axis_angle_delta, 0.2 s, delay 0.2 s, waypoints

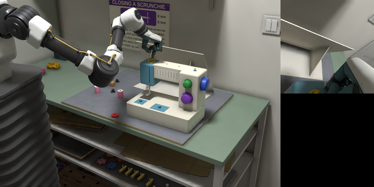R 463 -518 1088, 3 -2 -100, 72 -70 3, 0, tips 21 44 81, 17 46 124, 6 44 74, -10 40 66, -22 39 60. Base. Camera -921 -988 1570, 84 33 -42, 35 -94 -2

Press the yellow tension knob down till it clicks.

position: -0.1 0.1 -0.2; rotation: -0.18 0.89 0.42 0.2; thumb: 0.0 0.0 0.0; index: -0.1 0.3 0.1; middle: 0.0 0.0 0.0; ring: 0.0 0.0 0.0; little: 0.0 0.0 0.0
base: 0.0 0.0 0.0
